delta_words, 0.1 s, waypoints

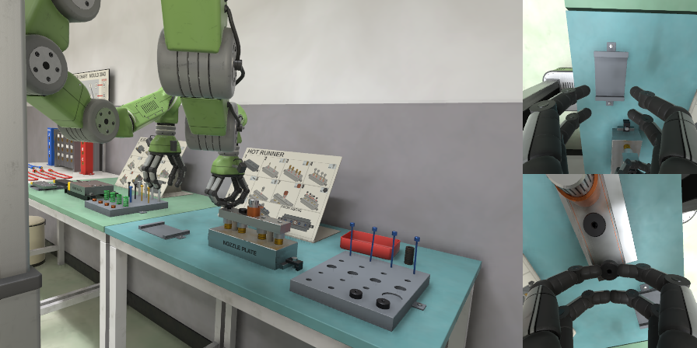R -89 216 967, 0 100 0, -82 0 -58, 17, tips 18 -16 130, 18 16 131, -18 6 128, -18 -6 128. L -292 171 1043, 0 100 0, 63 0 78, 54, tips 18 35 147, 18 -35 147, -18 -35 147, -18 35 146. Base. Camera 299, 1 12 99, 100 -6 0

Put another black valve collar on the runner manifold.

R down 7 away 1 tipaway 0 close 14t500511494i500482490m500490494r500509494 L away 1 tipaway 0 open 1t500500500i500500500m500500500r500500500 B500500500
